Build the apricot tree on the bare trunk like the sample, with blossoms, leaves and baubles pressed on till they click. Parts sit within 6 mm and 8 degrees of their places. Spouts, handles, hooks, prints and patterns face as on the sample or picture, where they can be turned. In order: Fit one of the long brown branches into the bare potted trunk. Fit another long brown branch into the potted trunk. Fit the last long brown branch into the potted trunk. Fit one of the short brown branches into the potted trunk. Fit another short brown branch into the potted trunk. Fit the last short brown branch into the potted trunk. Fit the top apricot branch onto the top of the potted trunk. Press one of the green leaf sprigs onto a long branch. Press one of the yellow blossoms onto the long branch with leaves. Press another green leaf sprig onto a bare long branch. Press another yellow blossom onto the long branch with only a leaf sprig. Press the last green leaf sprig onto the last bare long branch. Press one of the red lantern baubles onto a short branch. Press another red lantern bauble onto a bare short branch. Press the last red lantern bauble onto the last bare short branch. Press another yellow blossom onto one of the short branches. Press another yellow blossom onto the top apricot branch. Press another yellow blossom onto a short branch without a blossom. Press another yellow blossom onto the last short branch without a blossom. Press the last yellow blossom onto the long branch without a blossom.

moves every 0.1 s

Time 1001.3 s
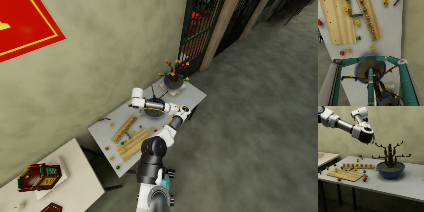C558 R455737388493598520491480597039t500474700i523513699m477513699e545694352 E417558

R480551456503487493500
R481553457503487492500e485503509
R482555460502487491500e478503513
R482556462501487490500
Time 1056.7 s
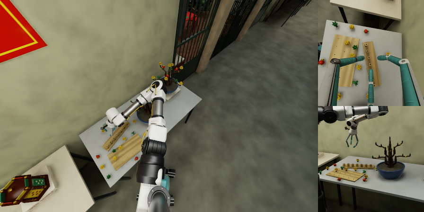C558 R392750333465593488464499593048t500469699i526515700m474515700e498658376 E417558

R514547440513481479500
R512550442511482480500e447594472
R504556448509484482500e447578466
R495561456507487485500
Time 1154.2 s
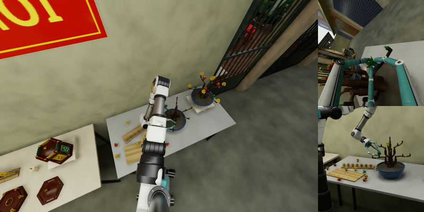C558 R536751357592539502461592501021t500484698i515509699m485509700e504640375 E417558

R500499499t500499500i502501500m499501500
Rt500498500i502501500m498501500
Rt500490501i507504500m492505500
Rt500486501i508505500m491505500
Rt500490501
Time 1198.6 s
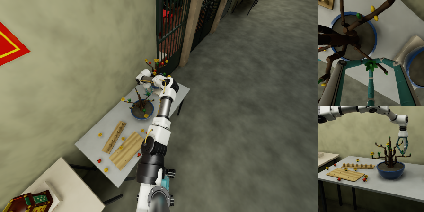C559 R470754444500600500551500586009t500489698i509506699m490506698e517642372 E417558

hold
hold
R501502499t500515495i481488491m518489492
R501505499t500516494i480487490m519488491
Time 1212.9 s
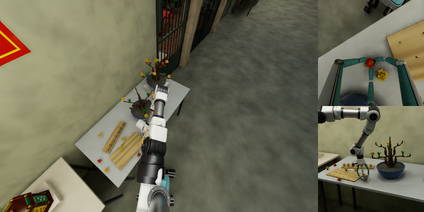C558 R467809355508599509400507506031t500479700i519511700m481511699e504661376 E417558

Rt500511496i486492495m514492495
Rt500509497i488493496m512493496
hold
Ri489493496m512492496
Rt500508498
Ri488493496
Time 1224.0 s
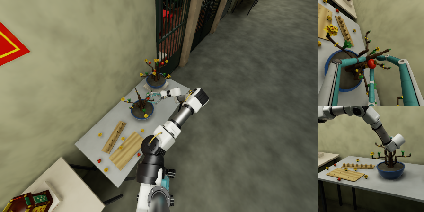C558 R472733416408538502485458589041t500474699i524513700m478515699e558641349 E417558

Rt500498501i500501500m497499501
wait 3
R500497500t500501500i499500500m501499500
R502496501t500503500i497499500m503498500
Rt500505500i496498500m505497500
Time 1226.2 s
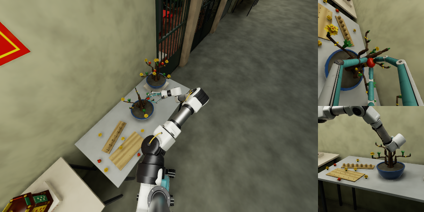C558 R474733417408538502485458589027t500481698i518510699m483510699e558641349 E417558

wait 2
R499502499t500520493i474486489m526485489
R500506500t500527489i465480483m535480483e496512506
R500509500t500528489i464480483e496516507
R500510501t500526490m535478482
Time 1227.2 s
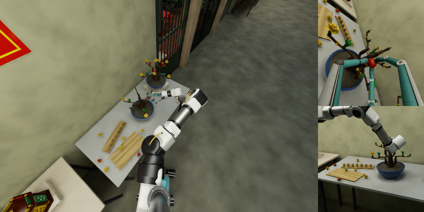C558 R474735419407538502485458590023t500485697i519512699m488510697e558644352 E417558

R499505501500500499500t500523492i462475480
R499502499i462478482m527480486
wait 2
R499506499
R499509499
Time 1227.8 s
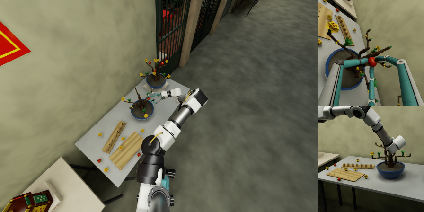C558 R474735418407537502485458589022t500485697i520511699m490509697e558645351 E417558

R499510499i460479481m526481487
hold
Rt501519493m524482488
Rt500521491i460477482m527481485
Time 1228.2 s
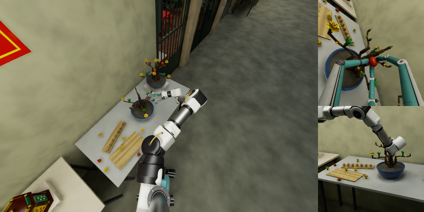C558 R474736419407536502485458589021t500488696i522512699m491509697e557646353 E417558

hold
hold
R499502500
R498498499
R498494499
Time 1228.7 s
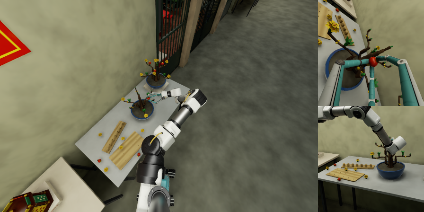C558 R474736419407537502485458590020t500488696i522512699m491508696e557645352 E417558

R498491498
R498491498
Rt500523491i461479482
hold
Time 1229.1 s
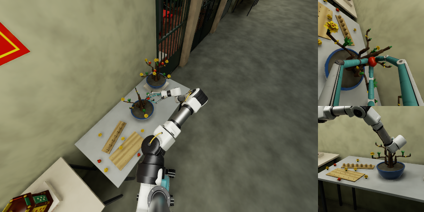C559 R474735417408538502484458590021t500485696i521511699m490506697e558643350 E417558

Ri462480483m528485486
hold
hold
R501498497
R502501497t500522492i465480484m527486487
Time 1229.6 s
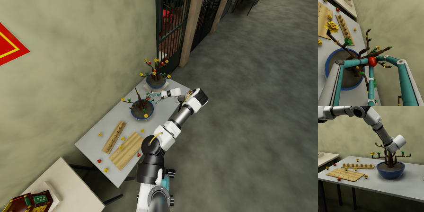C559 R474735417408538502484458589020t500486696i521511699m490507697e558643349 E417558

Rt500519493i468481486m524487489
R501500498t500514496i476486492m517491493
Rt500505499i491495498m506496498
Rt500499500i500501500m499500500
Ri500501500m499500500
Rt500498500i500501500m498500500
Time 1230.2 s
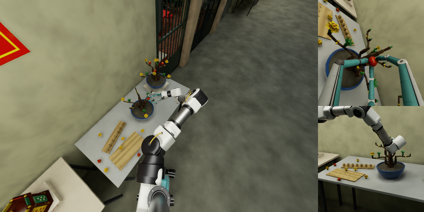C559 R474736417407538502485458589025t500484697i524513700m489508697e558644350 E417558

Rt500498500i500500499m498500500
Rt500494500i503502499m494503500
Rt500492501m491505501
R499498499t500493502m491505502
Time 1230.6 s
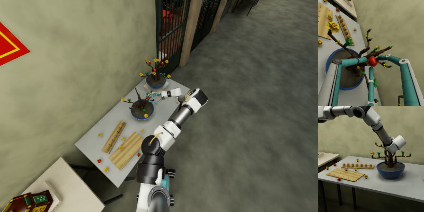C559 R474736417407538502485458589038t500477697i527515699m482511698e558644350 E417558

Rt500495502m493503502
Ri499500500
Rt500498500i497499500
Rt500499500
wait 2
R506496498
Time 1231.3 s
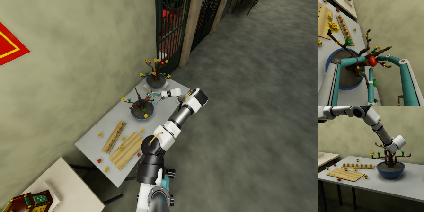C558 R474735417407538502485458589043t500473699i525514699m477513699e558643350 E417558

R512493496t500499500m499501500
R515487486502499498500t500499501
R512483473504497496500
R500478455508494493500
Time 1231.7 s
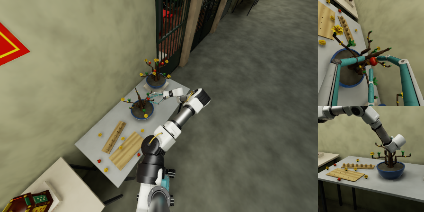C559 R478733414408539502483457589044t500472700i524514699m476514699e560639346 E417558

R490478441512491490500e516462470
R481483431515488487500e513461469
R478491428516485486500e509466473
R476504428517483485500
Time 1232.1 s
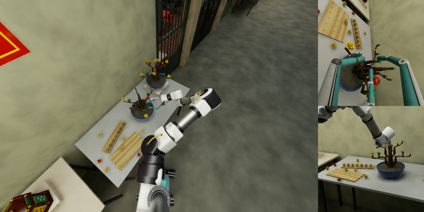C558 R474728393414552498467447578044t500472700i524514699m476514699e566625335 E417558

R476514431517481484500
R477522434517478484500
R478527436517476483500
R478532437516474484500
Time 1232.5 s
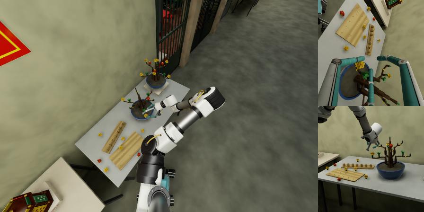C558 R468736371427568492440442556044t500472700i524514699m476514699e565618333 E417558

R478534438515473484500
R478537439513472484500
R478539440512470485500
R478541441510469485500
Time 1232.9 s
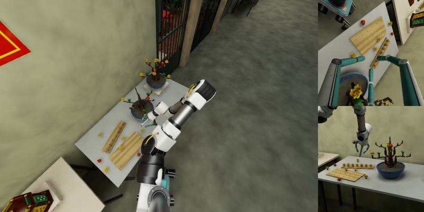C558 R462749350445582483417449523044t500472700i524514699m476514699e554616345 E417558

R479541442509469486500
R480540446507471488500
R481538450505473490500
R482537453503475491500
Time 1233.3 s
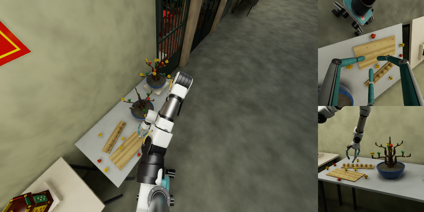C558 R457763331465590475409461488044t500472700i524514699m476514699e528621363 E417558

R484538454502476492500e423536535
R484541454501477492500e434549528
R485547453501476493500e451566523
R486551453500476493500e468582517
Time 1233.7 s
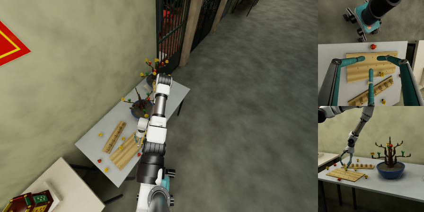C558 R453778315481593469413469462044t500472700i524514699m476514699e505636374 E417558

R489551460499479494500
R492546470499483495500
R496537481499488496500
R498528490499491498500
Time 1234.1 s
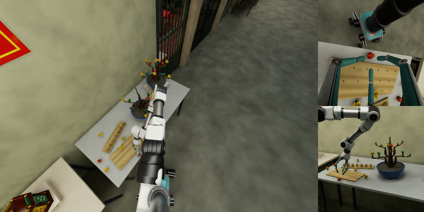C558 R450794304494593465421474444044t500472700i524514699m476514699e502663376 E417558

R499517495
hold
hold
R501499499
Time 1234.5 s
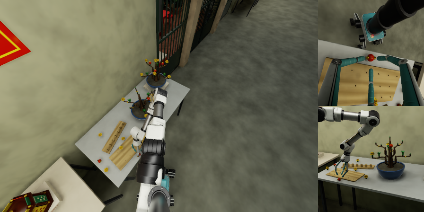C558 R450799303496593464423474441044t500472700i524514699m476514699e502669376 E417558

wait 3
R501499499
R502499499
hold
R502499499
hold
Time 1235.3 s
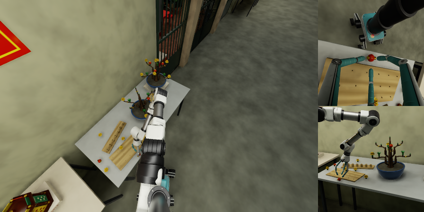C558 R451799303496593464423474441044t500472700i524514699m476514699e502669376 E417558

hold
R501505496501502500500
R501511494501504500500
R501518491501504500500
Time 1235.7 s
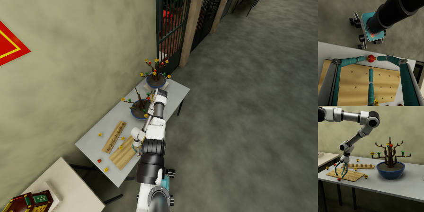C558 R451801302495593465422475443044t500472700i524514699m476514699e502671375 E417558

R501520491501503501500
R501519491
R501516492t500502500i499499500m501499500
R501511495t500505499i495497499m505497499
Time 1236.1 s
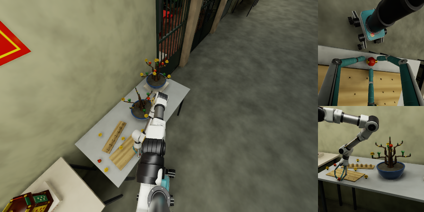C558 R451807300494594465421474444043t500472700i524514699m476514699e503678374 E417558

R500507496t500502500i499499500m501499500
R500504498
hold
hold
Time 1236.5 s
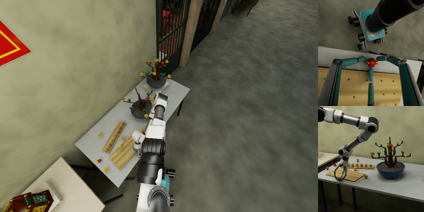C558 R450809300494594465421474444039t500474700i523513699m477513699e504681373 E417558

Rt500503500i498499500m502499500
Rt500506500i496498500m504498500
hold
Ri496498500m504498500
Rt500504499i496498499m504498499
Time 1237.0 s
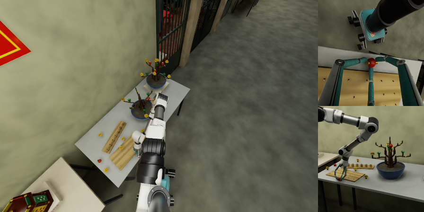C558 R450809300494594465421474444030t500480700i519511699m481511699e504681373 E417558

Rt500509497i490494497m510494497
Rt500514495i484491494m516491494
Rt500511496i485491495
Rt500510497i487492495m514491495
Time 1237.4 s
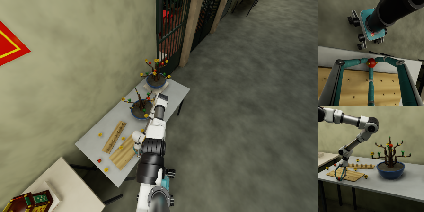C558 R450809300494594465421474444025t500483698i517510699m483511699e504681373 E417558

Ri486491495m515490495
Rt500510497i485491494m516490494
Ri485491495
hold
R501495499
R501488499
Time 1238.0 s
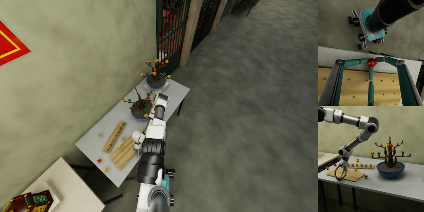C558 R450809300494594465421474444025t500483698i517510699m483510699e504681373 E417558

R500478504501498501500
R500469514501496503500
R499461527502492506500
R499454540502488509500i486492495m515491495
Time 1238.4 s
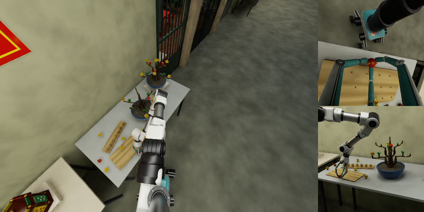C558 R450800304492594466424473441025t500483698i517510699m483510699e503670376 E417558

R499450548503483512500
R499447551504480515500
R499446553506478516500
R499446553507477518500
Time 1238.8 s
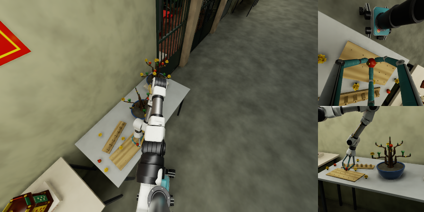C558 R449783321485594468443465425025t500483698i517510699m483510699e500639375 E417558

R500446553507476518500
R501448553508475518500
R501448553509474518500t500509498i486493495
R501449554511474519500
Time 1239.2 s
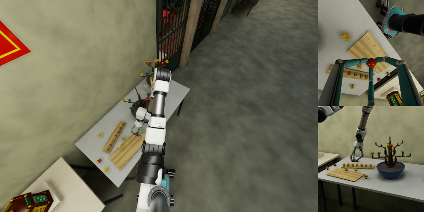C558 R448765340474592471475465410025t500483698i517510699m483510699e505615367 E417558

R500448554512473520500
R500449554513473520500m514493495
R500449554514473519500t500508498i488494496m513493496
R500450554515473519500t500507498i489494496m511494496
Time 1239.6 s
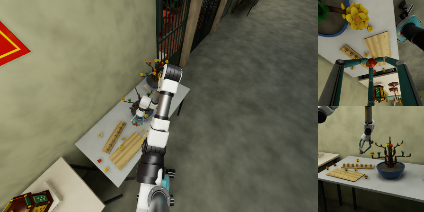C558 R446748359462589474512477403025t500483699i516510699m483510699e517604359 E417558

R499450555517473519500t500506499i490495497
R499450556518473520500i491495497m510495497
R500451557519474519500
R499453557519475519500t500505498i492496497m509496497
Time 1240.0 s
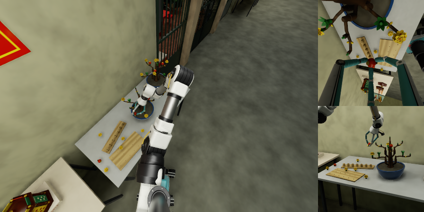C558 R445731378450584478544503410026t500482699i517510699m483510699e529603353 E417558

R499455558520476518500t500504499i494497498m507497498
R498457560520477517500t500503499i495498499m506497498
R498460562521478516500t500504499i493497498m508496498e512528511
R497464564521479516500i492496497m509495497e505532516
